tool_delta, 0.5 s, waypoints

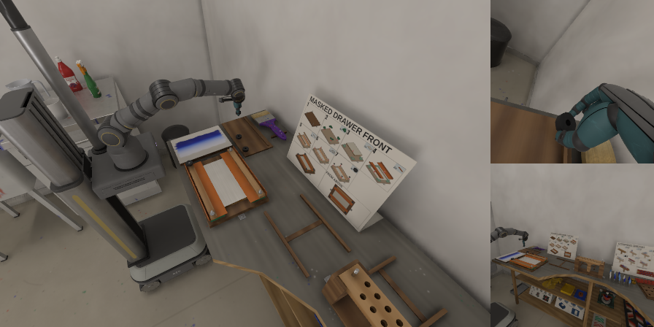R -69 639 1027, 0 100 0, 6 0 100, 13, tips 12 22 104, 12 58 105, 6 37 53. Base. Camera 703, -4 71 71, 100 5 0

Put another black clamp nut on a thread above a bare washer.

R535490454500500472487t501510497i501490498m500500500
